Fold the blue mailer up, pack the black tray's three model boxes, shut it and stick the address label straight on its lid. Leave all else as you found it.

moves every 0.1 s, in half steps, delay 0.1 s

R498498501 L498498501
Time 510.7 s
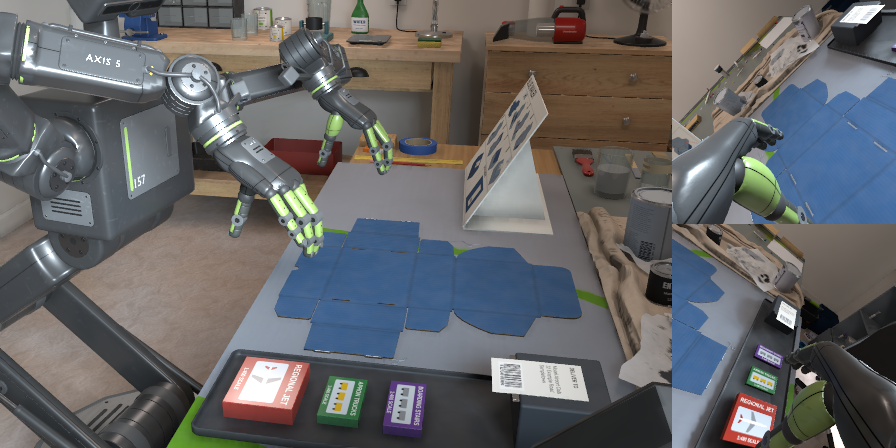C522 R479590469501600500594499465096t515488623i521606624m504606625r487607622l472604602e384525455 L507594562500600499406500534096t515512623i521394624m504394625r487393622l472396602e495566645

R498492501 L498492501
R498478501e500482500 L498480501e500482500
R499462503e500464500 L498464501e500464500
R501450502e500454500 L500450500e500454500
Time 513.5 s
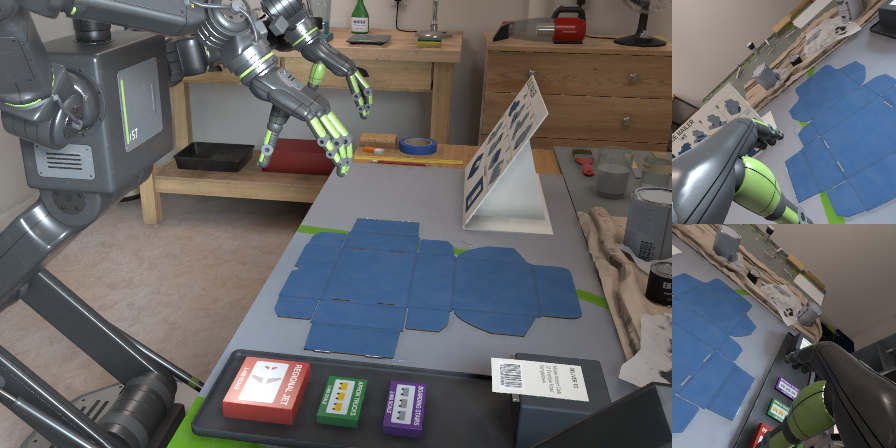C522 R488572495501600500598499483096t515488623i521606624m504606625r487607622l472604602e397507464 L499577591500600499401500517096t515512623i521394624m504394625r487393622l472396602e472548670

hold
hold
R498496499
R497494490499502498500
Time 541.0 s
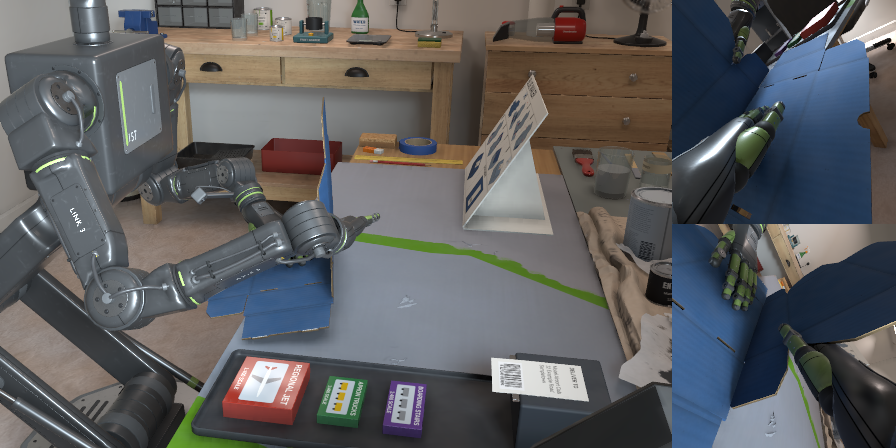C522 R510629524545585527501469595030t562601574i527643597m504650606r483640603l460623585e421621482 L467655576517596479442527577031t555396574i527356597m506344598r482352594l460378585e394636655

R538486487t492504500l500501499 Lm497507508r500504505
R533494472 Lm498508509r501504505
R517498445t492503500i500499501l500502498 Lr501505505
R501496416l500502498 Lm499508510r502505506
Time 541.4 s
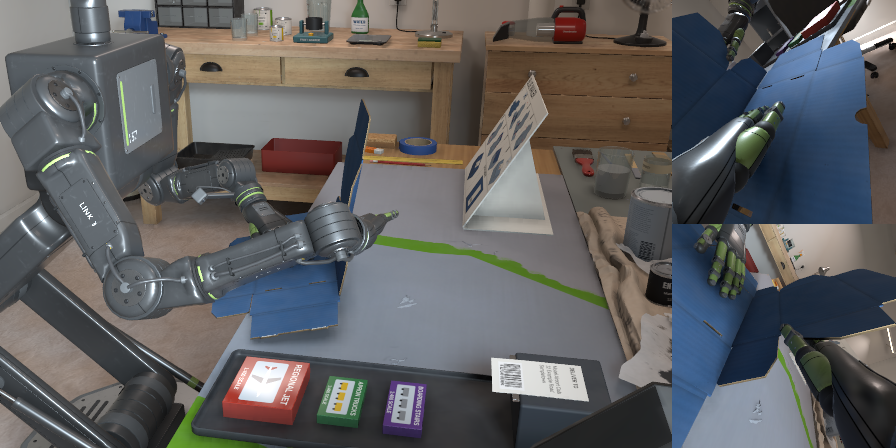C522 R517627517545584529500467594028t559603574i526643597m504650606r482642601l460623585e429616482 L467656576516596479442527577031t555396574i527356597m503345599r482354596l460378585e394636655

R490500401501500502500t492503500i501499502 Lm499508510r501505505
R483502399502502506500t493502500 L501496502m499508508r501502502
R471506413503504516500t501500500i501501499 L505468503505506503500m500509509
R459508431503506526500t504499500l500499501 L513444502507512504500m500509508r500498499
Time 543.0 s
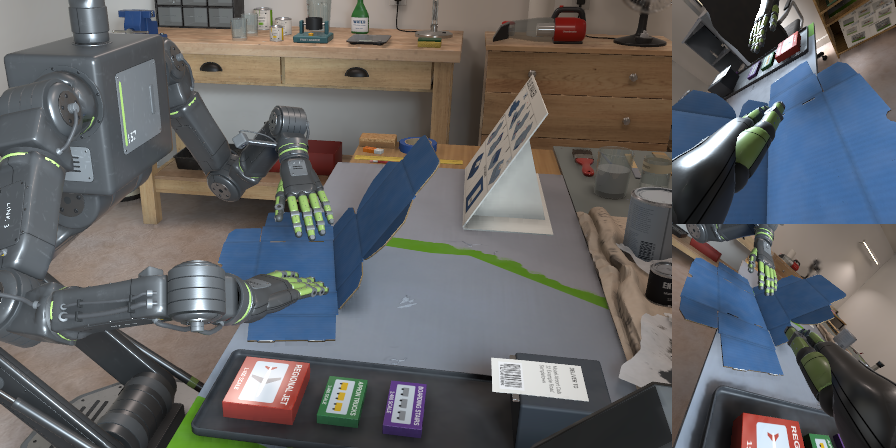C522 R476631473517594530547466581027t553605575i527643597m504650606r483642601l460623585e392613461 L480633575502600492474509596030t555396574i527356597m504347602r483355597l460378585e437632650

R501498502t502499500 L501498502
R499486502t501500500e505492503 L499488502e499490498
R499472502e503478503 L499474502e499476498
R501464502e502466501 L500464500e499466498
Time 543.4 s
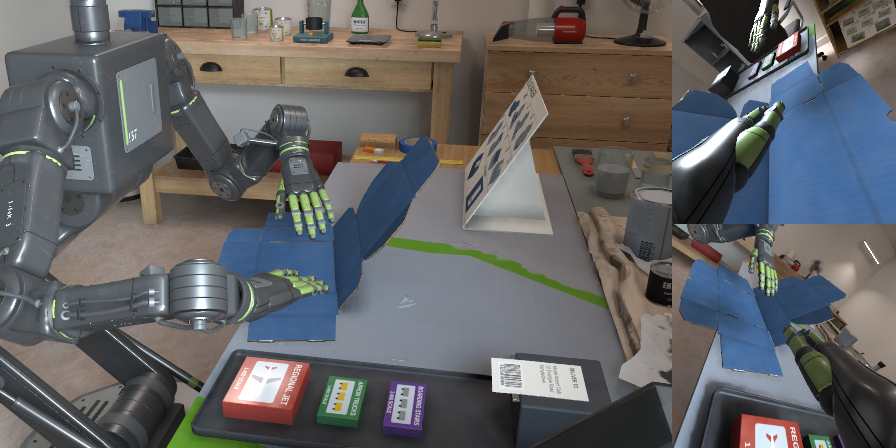C522 R476629473517594530547466581027t556604575i527643597m504650606r483642601l460623585e393613461 L480632575502600492474508596030t555396574i527356597m504347602r483355597l460378585e438631650

R501470502e500470500 L500470500e498470501
Rt500500499
R498496501t499500500 L499496502
Rt499500500
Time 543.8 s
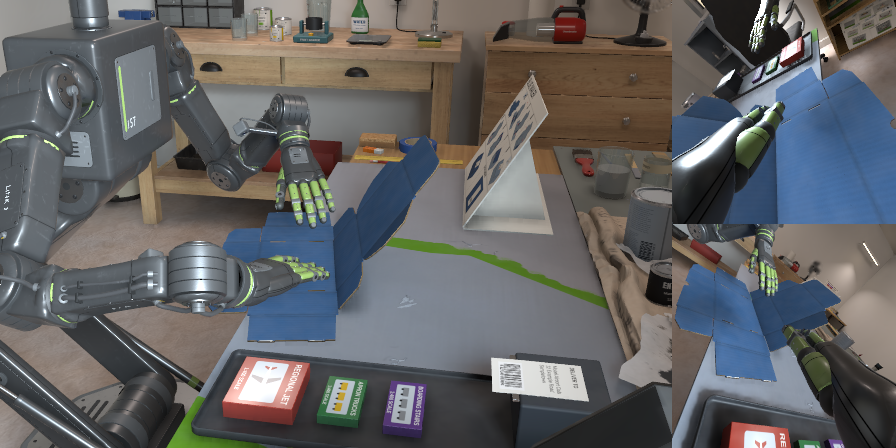C522 R477625473517594530547466581028t557603574i527643597m504650606r483642601l460623585e393607461 L480627575502600492474509596030t555396574i527356597m504347602r483355597l460378585e437625650

Rt498501500
Rt499501500 L499498502
hold
Rt501499500 B494495507
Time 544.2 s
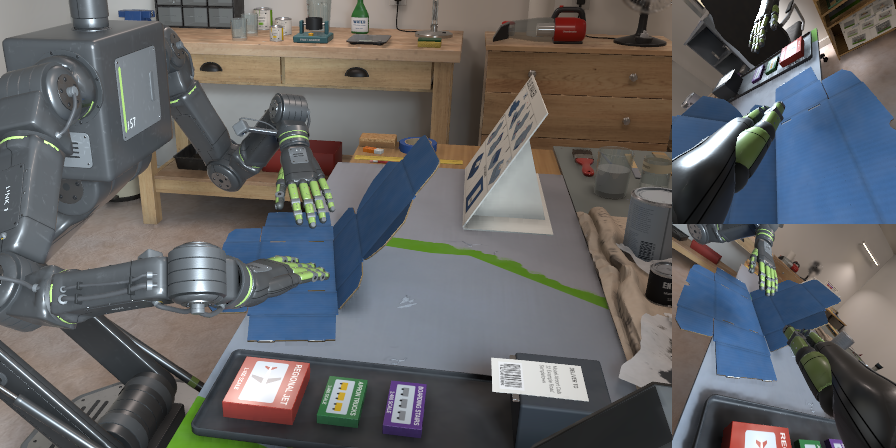C522 R476625473517594530547466581027t555604574i527643597m504650606r483642601l460623585e393607461 L480627575502600492474509596030t555396574i527356597m504347602r483355597l460378585e438625650

Rt501500500 B482486520
Rt500499500 B470476534
Rt499500500 B462469543
B459467547
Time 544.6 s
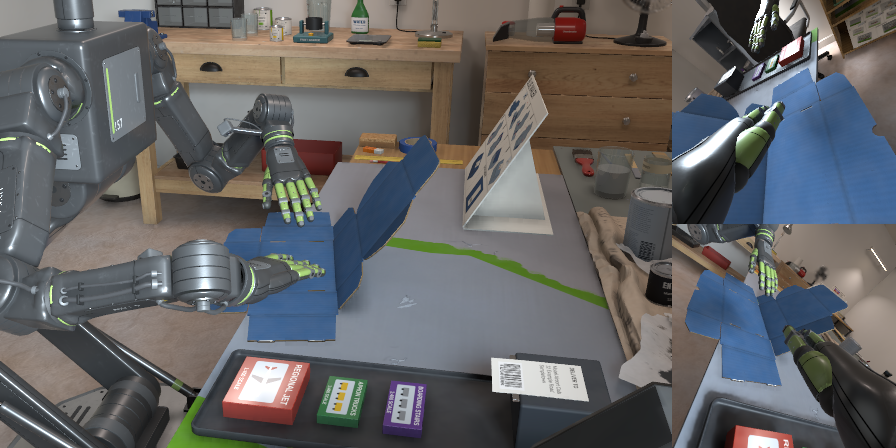C522 R474625475515594531541466585028t556604574i527643597m504650606r483642601l460623585e391607457 L470627577502600491467509594030t555396574i527356597m504347602r483355597l460378585e426625648

B461469544
B468474537
B480483524
Rt501500500 L507502505 B492493511
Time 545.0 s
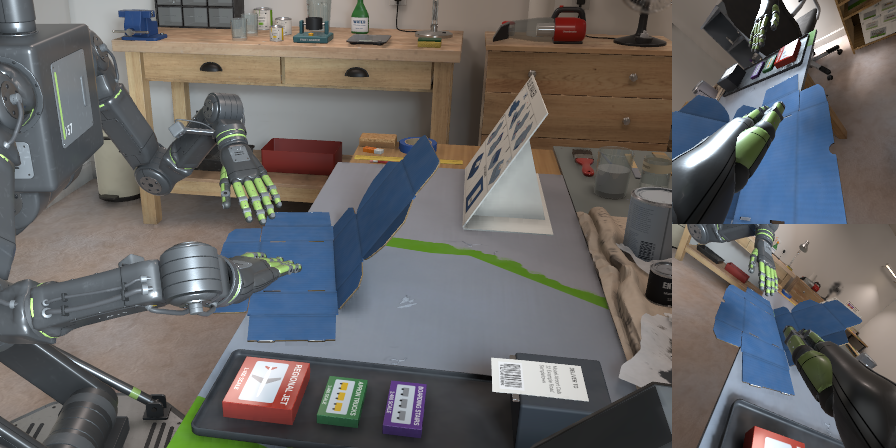C522 R467625475511594533530465589028t555604574i527643597m504650606r483642601l460623585e389607449 L451626576504600492456509589030t555396574i527356597m504347602r483355597l460378585e398625642

hold
Rr500499500
Rr500503496
hold
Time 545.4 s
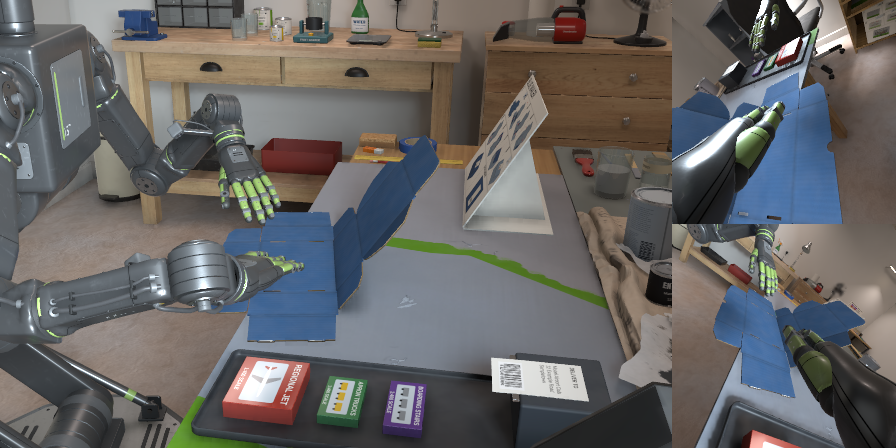C522 R469625477511594532530466589028t556604574i527643597m504650606r483640603l460623585e389607447 L452627578504600492455509589030t555396574i527356597m504347602r483355597l460378585e394625641

R496498498
hold
hold
hold
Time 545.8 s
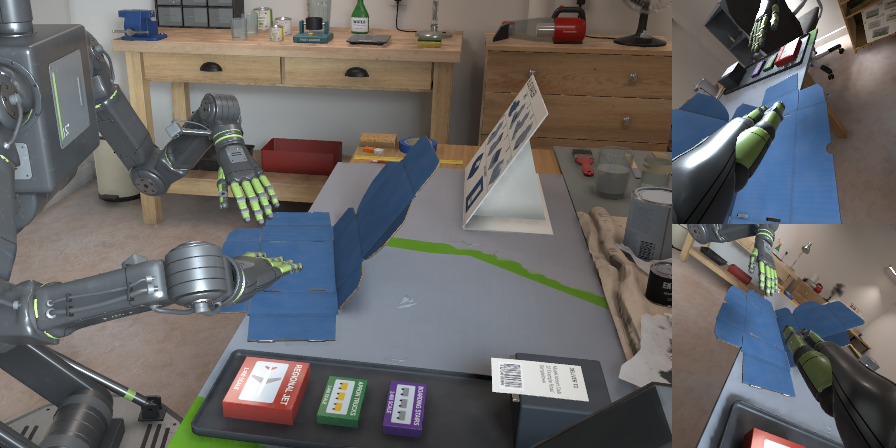C522 R468625476511594533530466589028t556604574i527643597m504650606r483642601l460623585e389607447 L451627577504600492455509589030t555396574i527356597m504347602r483355597l460378585e395625641

Lt505502501i500502502
Lt520520512i498511511m500506506r500503503
Lt520549531i496521518m500522516r501510510l502502503
Lt496576544i496528521m500534519r503523518l506509510
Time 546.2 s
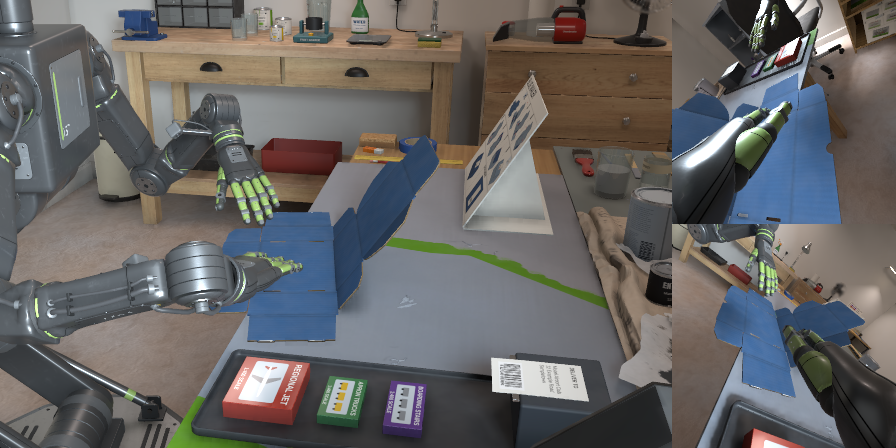C522 R468625476511594533530466589028t556604574i527643597m504650606r483642601l460623585e389607447 L451627577504600492455509589035t569407581i525363604m504351607r483357600l460378585e395625641

Lt453588538i497526516m500532513r504523516l510515515
Lt442568518i498517509m500522506r503525513l509513512
Lt461534504m500513503l505506505
Lt486517497r501510503l502504503
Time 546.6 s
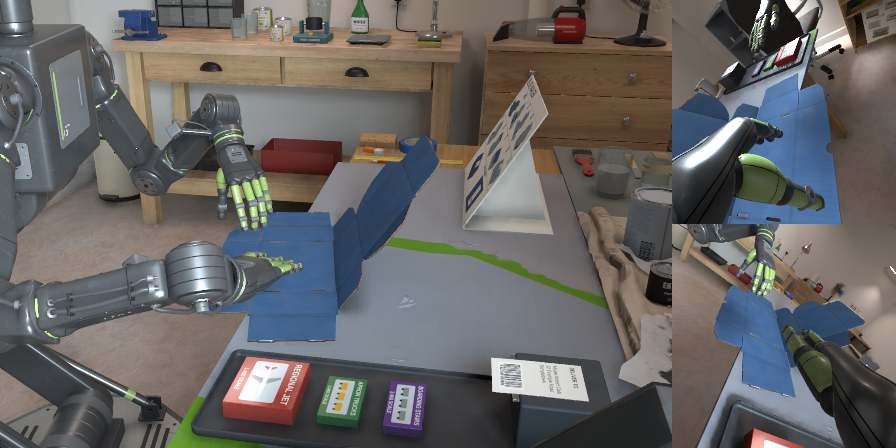C522 R468625476511594533530466589028t556604574i527643597m504650606r483642601l460623585e389607447 L451627577504600492455509589096t522505625i521393624m504391624r487389621l471393600e395625641

Lt493507498l501502502
Rt500499501i500498502m500500499
Rt498495507i501492509m500472517r500491507l500497503
Rt495487514i501480518m501419514r503443521l503472518
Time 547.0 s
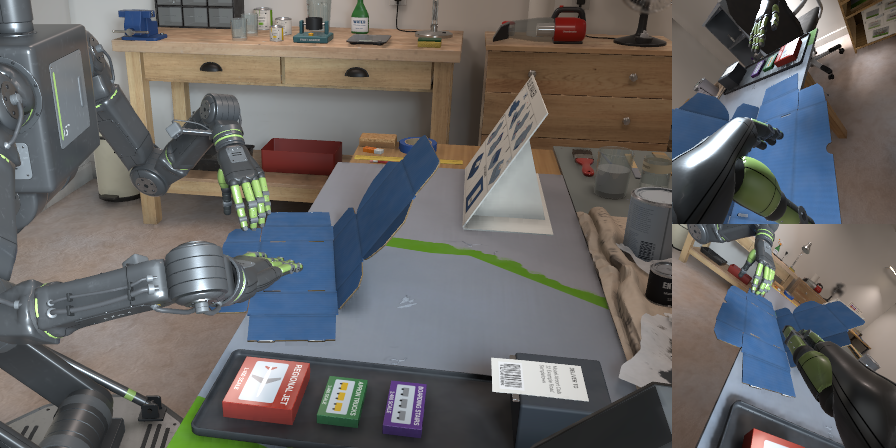C522 R468625476511594533530466589027t556603575i527642598m504648609r483642602l460623585e389607447 L451627577504600492455509589096t516512623i521394624m504393625r488393621l472396602e395625641

Rt488482516i502474519m501396473r506402495l512430510
Rt479483512i501481512m501428438r506414451l517421475
Rt483488506i501490505r502458439l511450454
Rt490495502i500493503l507485464
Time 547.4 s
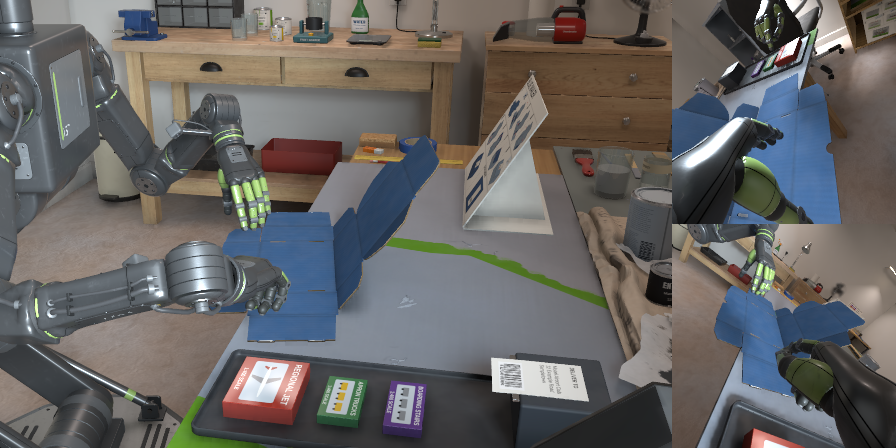C522 R468625476511594533530466589000t538584593i529616618m505539576r489538581l473540582e389607447 L451627577504600492455509589096t516512623i521394624m504393625r488393621l472396602e395625641

Rt498497501m500501494l503500487
Rt500497502r500500497l501501495
R500500506498508502500t501497500l501501496
R505502512494522506500t500498500l500500497
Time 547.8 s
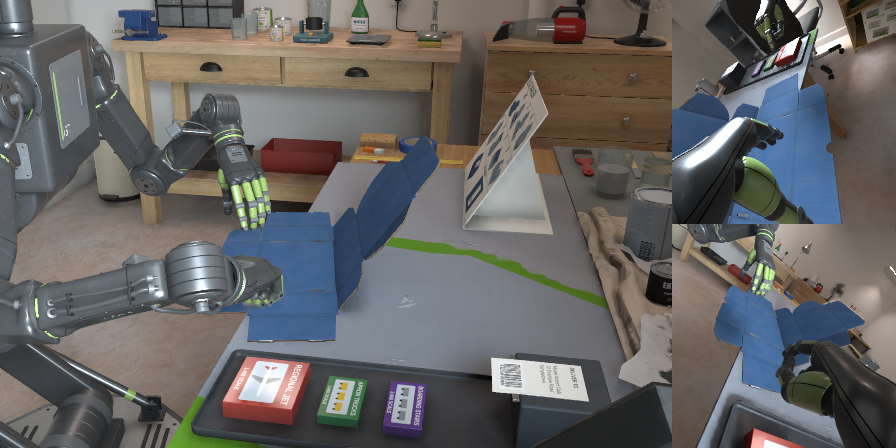C522 R468625476511594532530466589000t533579595i529610621m505541564r490538559l478537557e389607447 L451627577504600492455509589096t516512623i521394624m504393625r488393621l472396602e395625641

R507506517491532511500
R508506519489534511500l500500499
R508506521491534511500
R510506521491534511500
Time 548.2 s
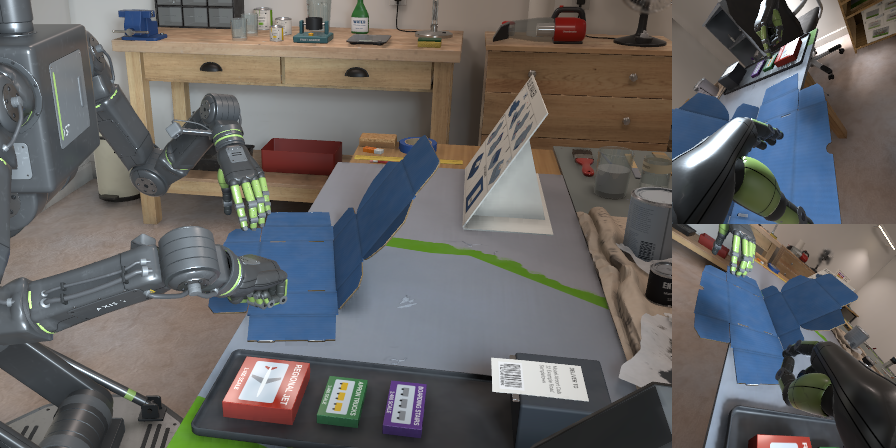C522 R470627480510597523555476580000t533578595i529610621m505541564r490537559l478537554e384608447 L451627577504600492455509589096t516512623i521394624m504393625r488393621l472396602e395625641

R512506523491534511500
R512504523491534509500
R512504525491534509500
R512504527491534509500
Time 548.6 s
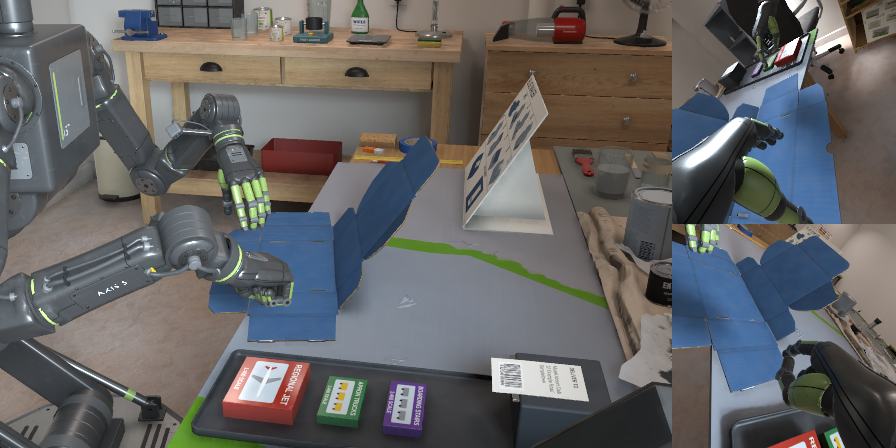C522 R473629483507599515573485567000t533578595i529610621m505541564r490537559l478537554e384609448 L451627577504600492455509589096t516512623i521394624m504393625r488393621l472396602e395625641

R514504529491534509500
R514506529491534511500
R516506529491534511500
R516504529489534511500
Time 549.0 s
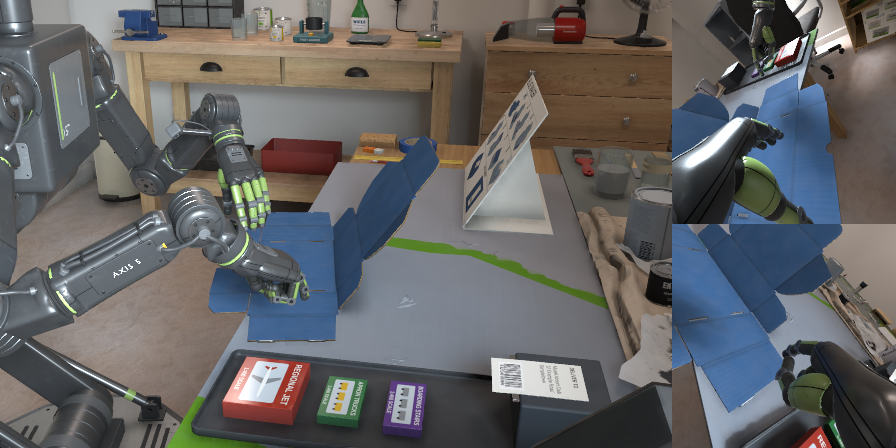C522 R476631490501600506590496544000t533578595i529610621m505541564r490537559l478537554e389611452 L451627577504600492455509589096t516512623i521394624m504393625r488393621l472396602e395625641

R518504531491534511500
R521504532491534509500
R530514530491528509500
R546528524494520504500
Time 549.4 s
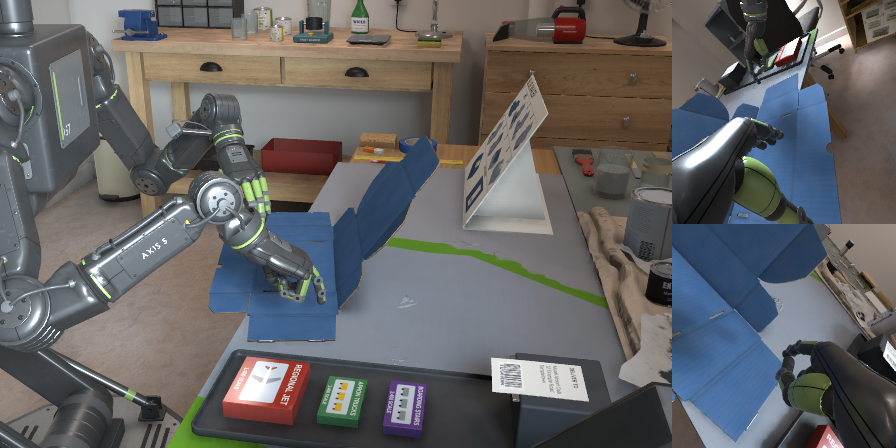C522 R480632495495600500597504523000t533578595i529610621m505541564r490537559l478537554e396613457 L451627577504600492455509589096t516512623i521394624m504393625r488393621l472396602e395625641

R547538516498510502500
R533538507
R512532503
R496524502
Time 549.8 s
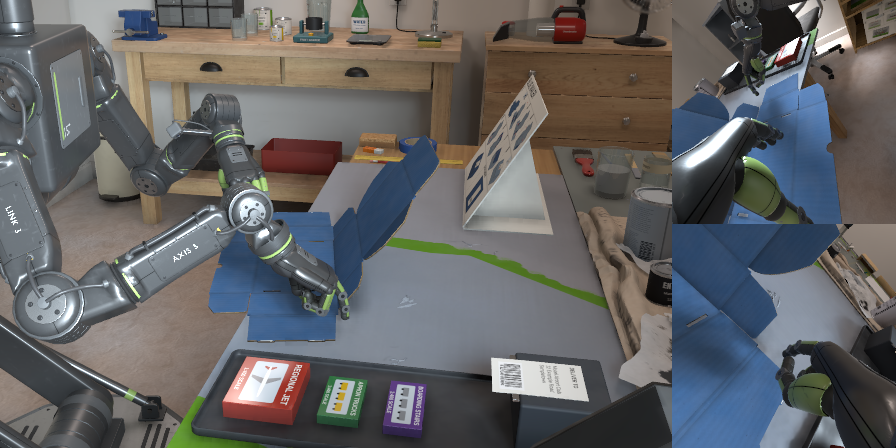C522 R489640498493600499598507516000t533578595i529610621m505541564r490537559l478537554e403615464 L451627577504600492455509589096t516512623i521394624m504393625r488393621l472396602e395625641

R482514501
R472504502
R468498501
R464498501
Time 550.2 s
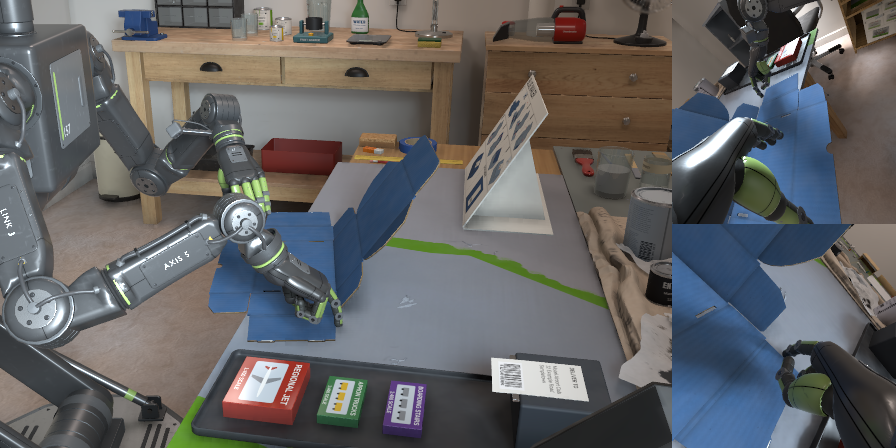C522 R484643498493600499598507517000t533578595i529610621m505541564r490537559l478537554e399617463 L451627577504600492455509589096t516512623i521394624m504393625r488393621l472396602e395625641

R458498501i499499501
R454498504
R464490503
R484478501
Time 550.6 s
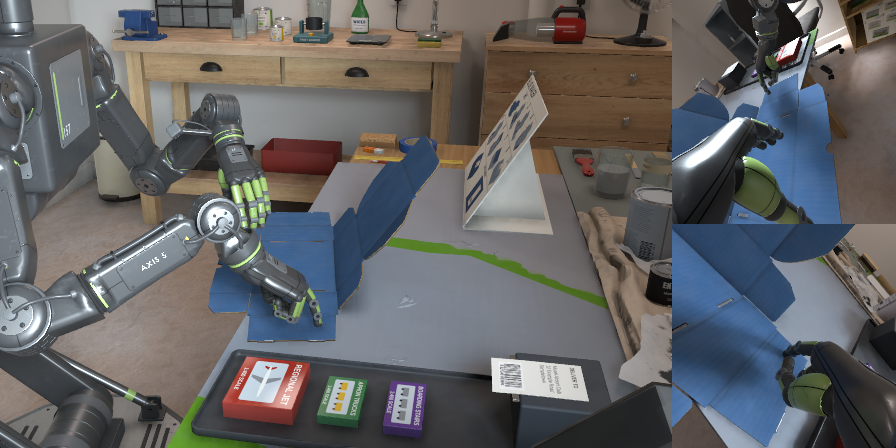C522 R476643499494600499598506516000t533578595i528610621m505541564r490537559l478537554e393618461 L451627577504600492455509589096t516512623i521394624m504393625r488393621l472396602e395625641

R500470500
R504468502
R502468502i501500500
R502466502
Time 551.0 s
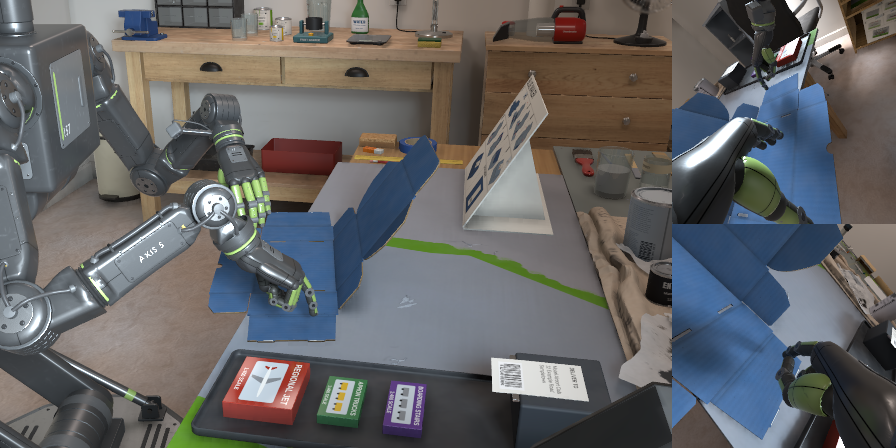C522 R476637499493600499598507516000t533578595i528609622m505541564r490537559l478537554e394616460 L451627577504600492455509589096t516512623i521394624m504393625r488393621l472396602e395625641

R502474500
R500488500
hold
hold
R536510499
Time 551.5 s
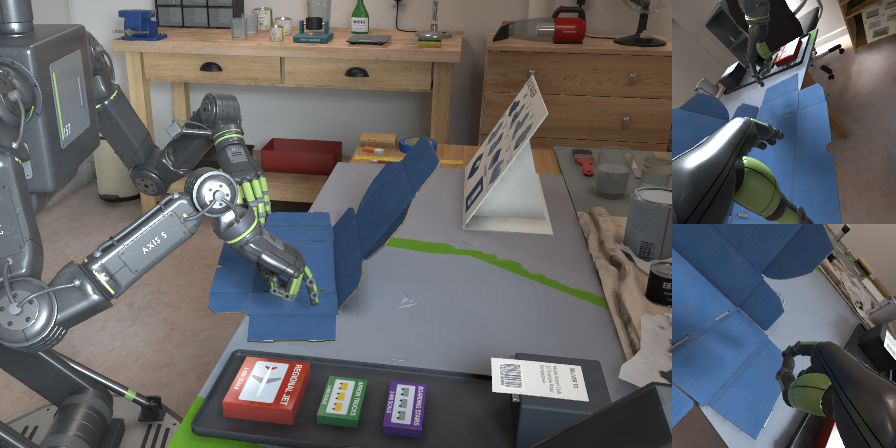C522 R476633498493600499598507516000t533578595i529610622m505541564r490537559l478537554e397615459 L451627577504600492455509589096t516512623i521394624m504393625r488393621l472396602e395625641

R570524498
R564528499
R538526499
R516522501
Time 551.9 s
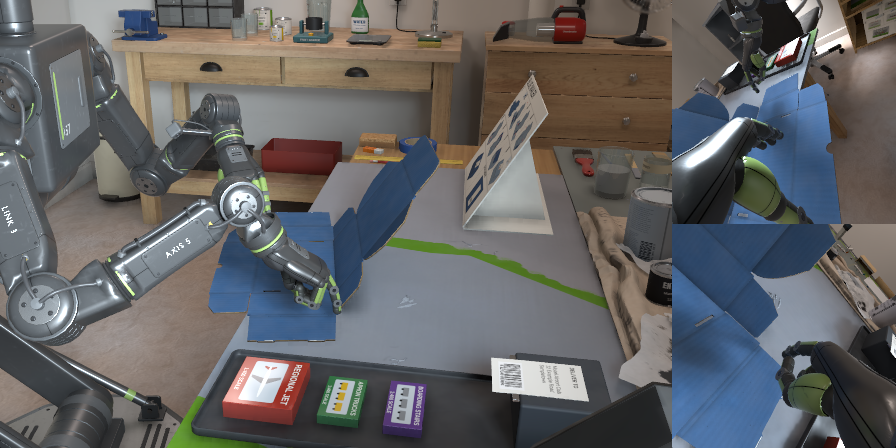C522 R488638498493600499598507517000t533578595i529610622m505541564r490537559l478537554e403615464 L451627577504600492455509589096t516512623i521394624m504393625r488393621l472396602e395625641

R502520500
R496522500
R498520502
R498512502
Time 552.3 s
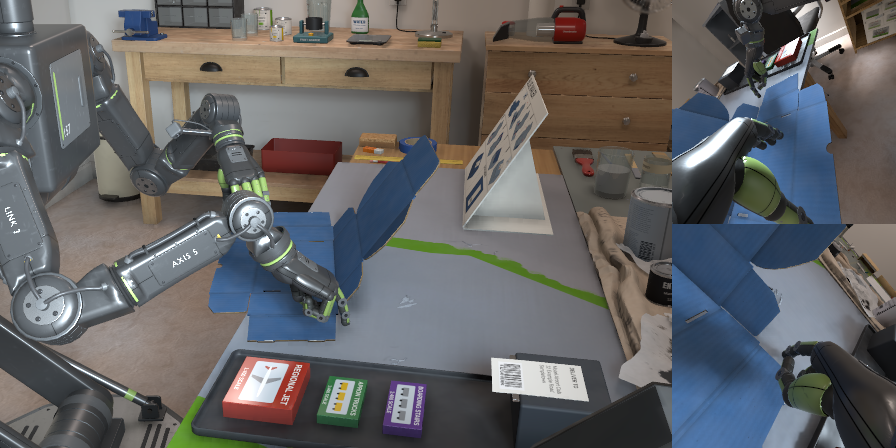C522 R489642498493600499598507517000t533578595i529610622m505541564r490537559l478537554e402616464 L451627577504600492455509589096t516512623i521394624m504393625r488393621l472396602e395625641

hold
hold
hold
L529506486504514502500t500497501i500502501m500501500r500504500l500502502
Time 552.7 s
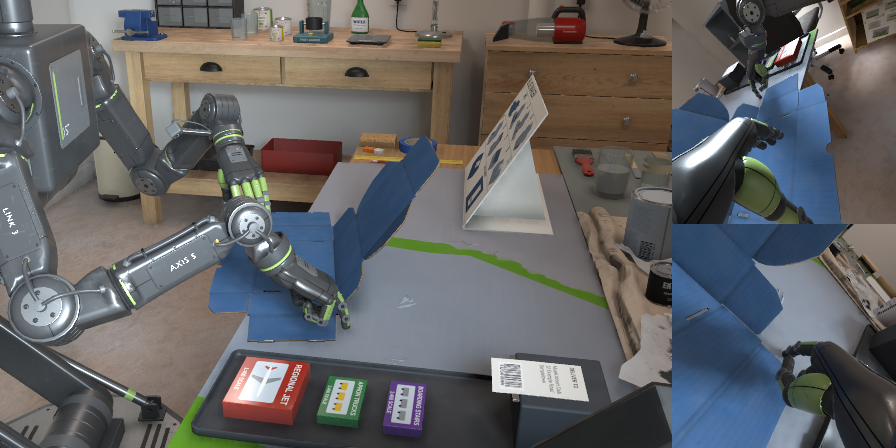C522 R489644498494600500598506517000t533578595i529610621m505541564r490537559l478537554e402616464 L451627577504600492455509589096t516512623i521394624m504393625r488393621l472396602e395625641

R496500500 L560514469506526502500t500487503i500507502m500504500r500505500l500504502
R496498500 L575516462506530502500t499496501i500504501m500505500r500504500l500503502
R496498500i499499500 L573516464506530502500t499497501i500504501m500502500r500503500l500502501
R496498500 L571516464506532502500t500490501i500508501m500504500
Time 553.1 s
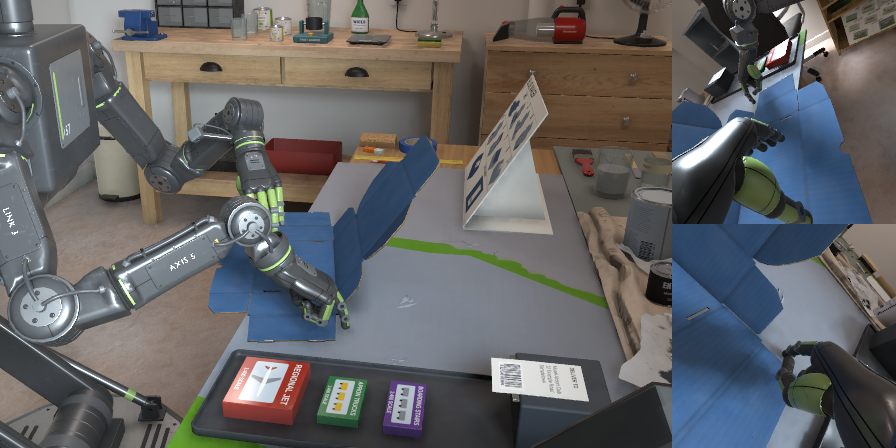C522 R489644498494600499598506516000t533578595i529610621m505541564r490537559l478537554e401616464 L461630572501600496469505595090t515504625i521399626m504397625r488398621l472401605e406621637

R496498500 L567516465506530502500t500498500i500502500m500501500r500505500l500502501
L560524473506522500500t500488501i500506501m500504500l500502501e559454483
L553532484504512498500t500503498i500501499m500505500r500505500e544460495
R494498500i500498501 L544536495502506498500t500502498l500502501
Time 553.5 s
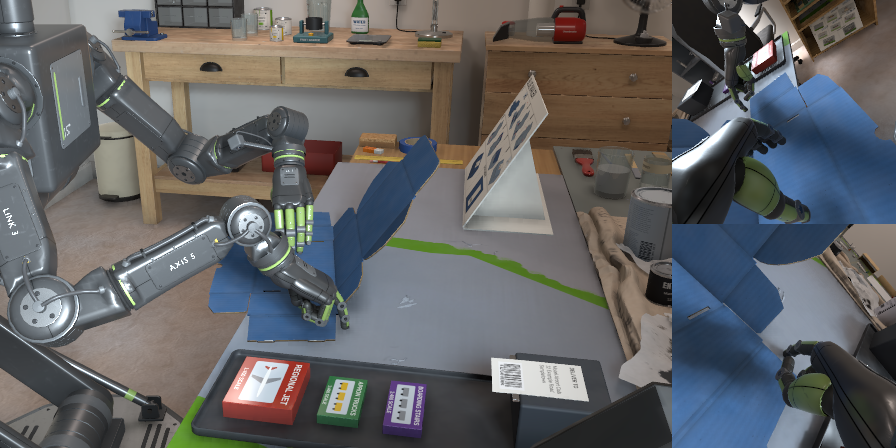C522 R488644498494600499598506517000t533578595i528611621m505541564r490537559l478537554e401616464 L478635564499600501491499600078t515496626i521405627m504401625r488403621l472402606e423610629

R490498501 L530532494500504498500t500502499m500502500
R488498501 L516528497t500486500i500507500m500505500
R488498501 L504522500t500501500i500499500m500502500
Ri500498501 L498512502500500500500i500498500
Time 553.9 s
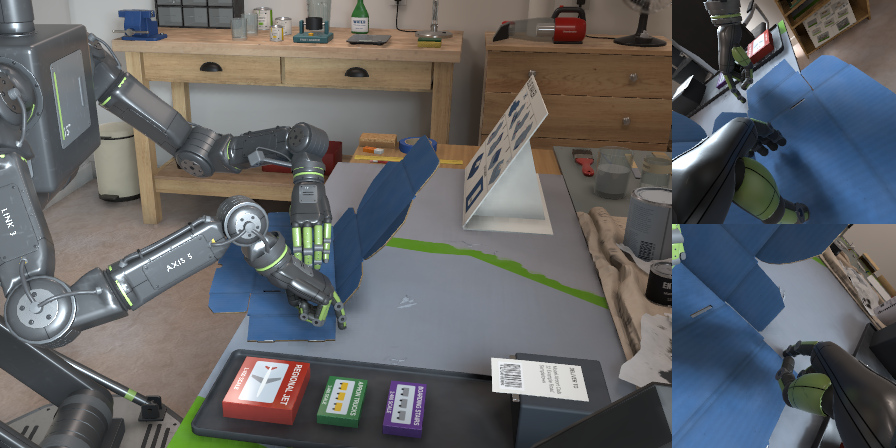C522 R487644498494600499598506517000t533578595i528611621m505541564r490537559l478537554e400616464 L484642563500600502494498600074t515496625i521408626m504405625r488405621l472404607e425609626

hold
Ri501497501 L498506502i500497500m499498501
Li500499500
B500501499
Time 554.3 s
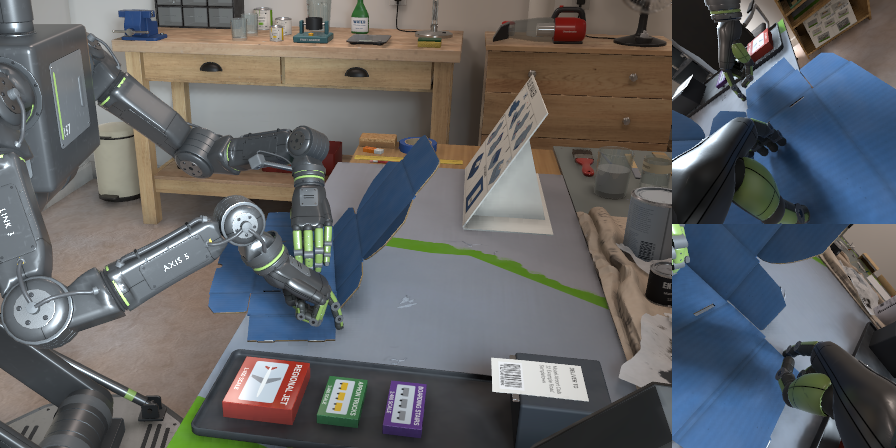C522 R486644498494600499598506516000t533578595i529610621m505541564r490537559l478537554e400616463 L484643563500600501494499600079t515500624i521405626m504407625r488405621l472404607e425609626

Li500501500m499497501 B500509489
B501523472
Lm499494501 B502537455
B502544447
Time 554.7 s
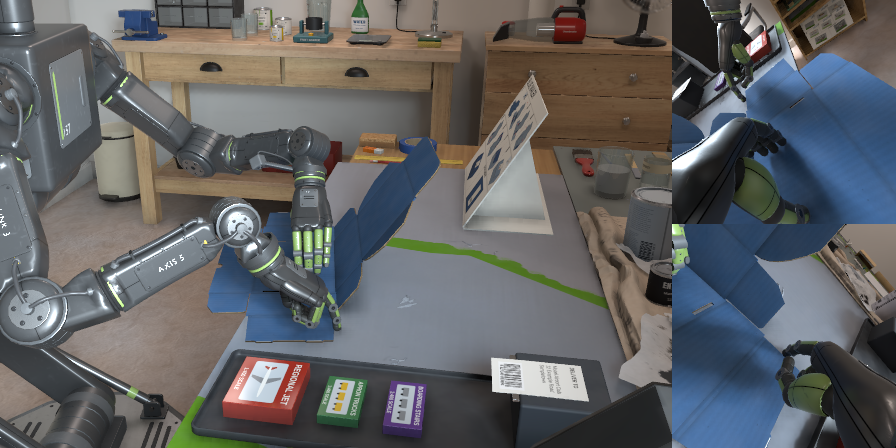C522 R484644496494600500599506513000t533578595i530611621m505541564r490537559l478537554e396616466 L484643561500600501498499600078t515500624i521406626m504408625r488405621l472404607e427609628

Ri499495502 B501543449
B501534460
Ri499495502 Lm501500501 B501519477
Lm502502501
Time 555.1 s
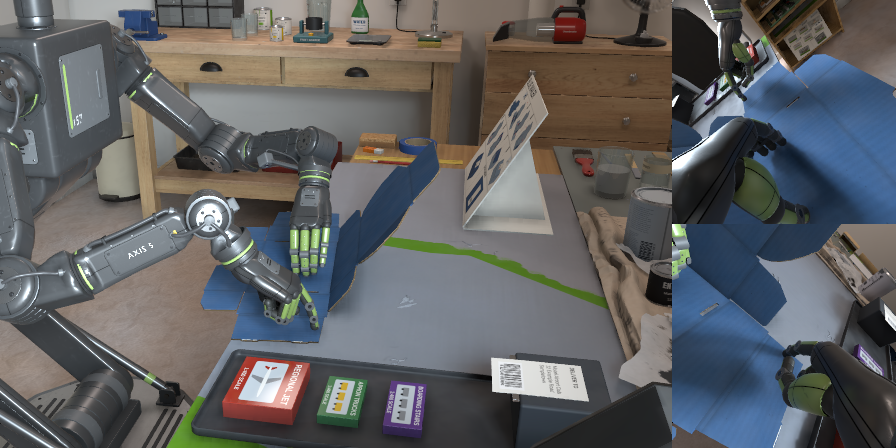C522 R474643499494600500600506498000t533578595i529610621m505541564r490537559l478537554e382617481 L484643563500600500513500599081t515500624i521406626m502402625r488405621l472404607e438609635

hold
Lm502501501
R498502499499502502500i497496501 Lm502499500
Lm502497500
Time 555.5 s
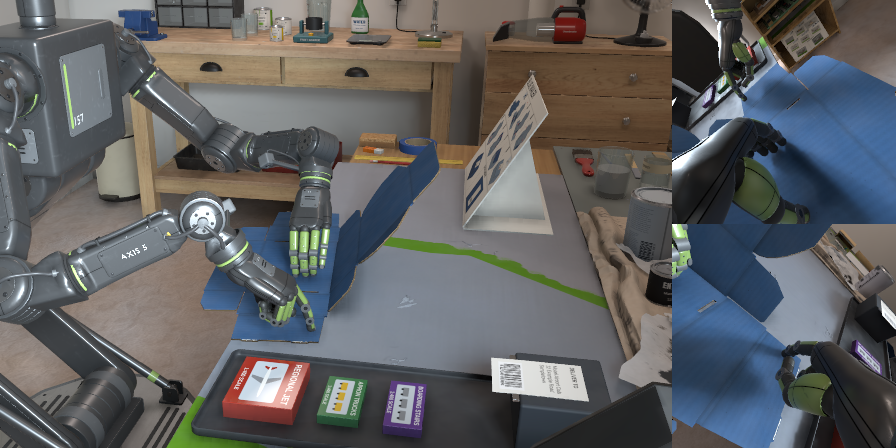C522 R474643497495600501600505498000t533578595i531610621m505541564r490537559l478537554e382616480 L484643561501600501513499599078t515500624i521406626m503408626r488405621l472404607e438609635

hold
hold
R500496500500498500500i497496502 L498496501500500500500
R508490498500490500500 L497492503500496500500
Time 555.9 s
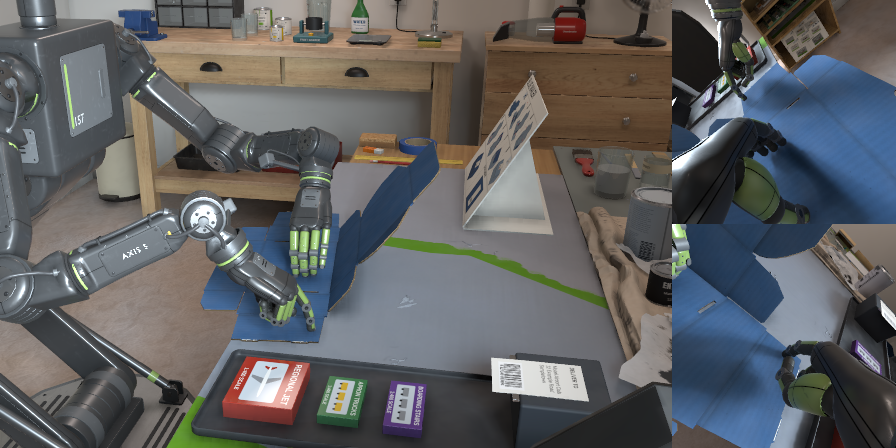C522 R474643498495600501600505497000t533578595i529610621m505541564r490537559l478537554e382617480 L484643561501600500513500599079t515500624i521406626m504406625r488405621l472404607e438609635

R517486495499484502500 L497488505502490499500
R524488497499488502500i500500499 L495486505502488501500m499501500
R525492501499494502500i502503499 L495486505502488501500
R523498502i502504499 L495490505
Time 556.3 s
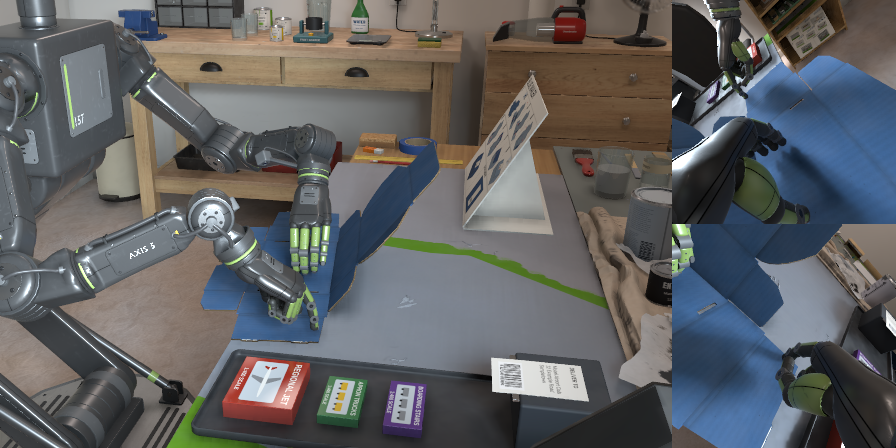C522 R477642496494600500600506505000t533578595i527606623m505541564r490537559l478537554e386614479 L484641562500600501507499600080t515500624i521406626m505405626r488405621l472404607e437610636

R523500500
R513508501
R502514501
R490510503
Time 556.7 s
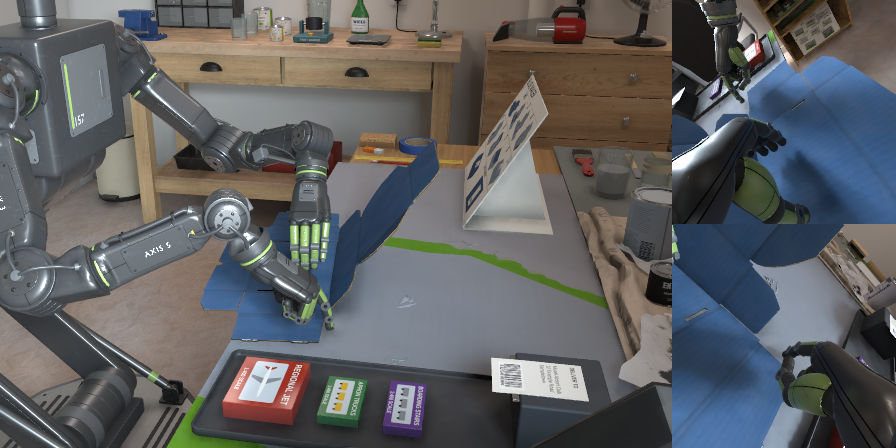C522 R482643496492600500600508506000t533578595i529610622m505541564r490537559l478537554e390614481 L483640562500600502504498600079t515500624i521406626m504405625r488405621l472404607e437610637

R484502502
R482502501
R480500502500500500500i500499500
R478500502
